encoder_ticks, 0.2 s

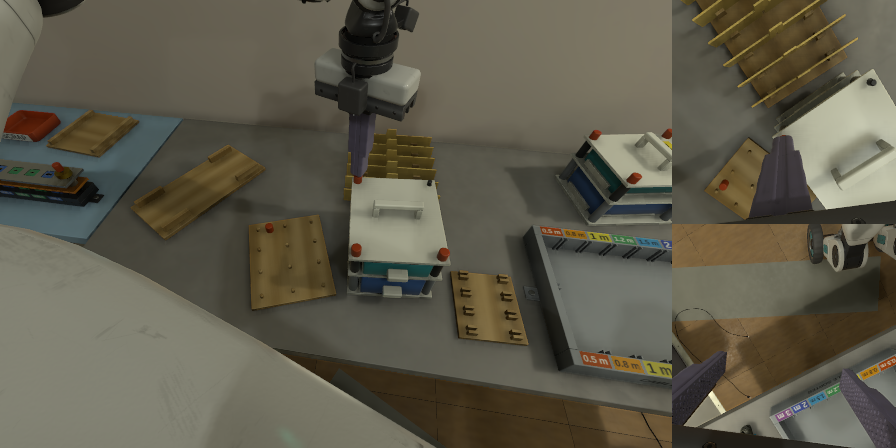R joints 139 88 -116 116 -78 109 -132, 329 -425 218, 0 0 -100, 30 95 0, 128. L joints 111 36 -111 91 -73 81 49, 502 192 148, 0 0 -100, -3 -100 0, 0. Torso joints 332. Base. Head 29 52. Camera 136 36 494, 54 30 -78, 48 -88 0
3629,3045,725,3372,1161,3294,545,128,3315,2459,781,3082,1217,2975,2601,0,332,0,0,2048,2374,2636

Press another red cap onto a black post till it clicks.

3629,3044,725,3372,1161,3294,545,128,3311,2459,779,3083,1214,2972,2602,0,332,0,0,2048,2374,2635
